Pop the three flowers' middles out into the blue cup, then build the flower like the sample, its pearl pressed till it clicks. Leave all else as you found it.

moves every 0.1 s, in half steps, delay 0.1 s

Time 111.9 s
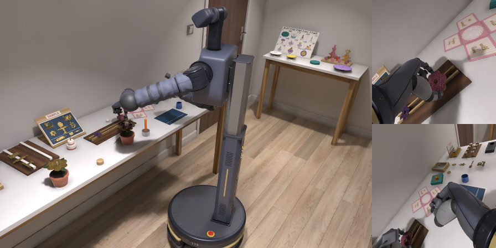C529 R456699706415549519529513595000t521544581i517548625m507544575r490540566l478539559e547711711 L405728686499600501573502431034t515488624i515422625m506456565r490459558l478460553e436658591

L469440396500462500500e509466420
L469444394498462500500e513462424
L467450392498462498500r500498499e519468426
L465454388500462498500e523470430
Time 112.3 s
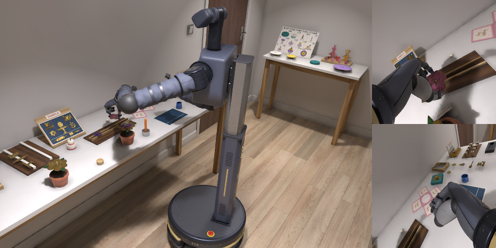C529 R456699705415549519529513595000t521544581i517548625m507544575r490540566l478539559e547711710 L399716666498600501587502451034t515488624i515422625m506455563r490458556l478459551e439651573

L465464386500462498500e527474434
L465468384500462500500e531474436
L465474384498462500500
L465474384498462500500
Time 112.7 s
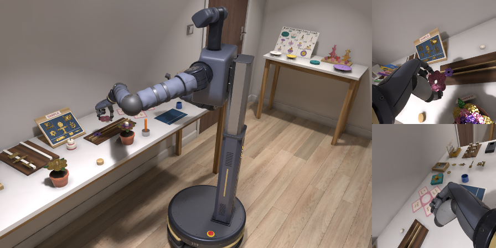C529 R456699705415549519529513595000t521544581i517548625m507544575r490540566l478539559e547711710 L391706637498600501598502483034t515488624i515422625m506455563r490457555l478459551e445645558

L465476384500462500500
L465478382500462500500
L463480382498462500500e528480464
L463482384498462500500e524476470
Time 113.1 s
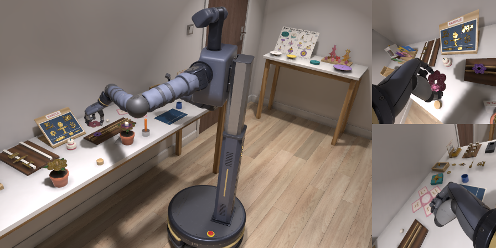C529 R456699705415549519529513595000t521544581i517548625m507544575r490540566l478539559e547712710 L384701614498600501600502508034t515488624i515422625m506455563r490457555l478459551e453641546

L465486384500462500500e524486474
L465492382500462500500e524492476
L465498380500462500500
L463502382498462500500
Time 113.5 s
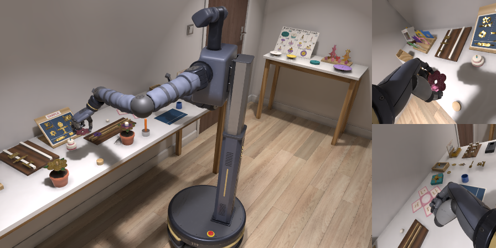C529 R456699705415549519529513595000t521544581i517548625m507544575r490540566l478539559e547711711 L375698585499600500591501540034t515488624i515422625m506455563r490457555l478459551e458637540

L463510382498462500500
L465516384500462500500
L467518392500466500500
L471518404498470500500
